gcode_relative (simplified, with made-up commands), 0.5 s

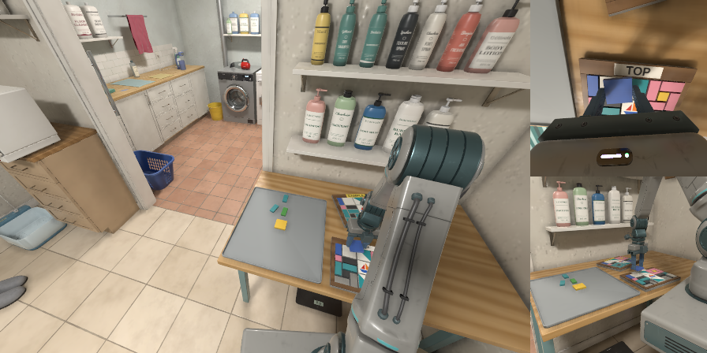R 465 -175 67, 1 0 -100, -6 -100 0, 49. Base. Camera 9 154 749, 78 4 -62, 5 -100 0

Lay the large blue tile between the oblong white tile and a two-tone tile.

G91 G1 X-97.8 Y-44.6 Z-9.0 A0.0 B0.0 C-7.3 S44.2
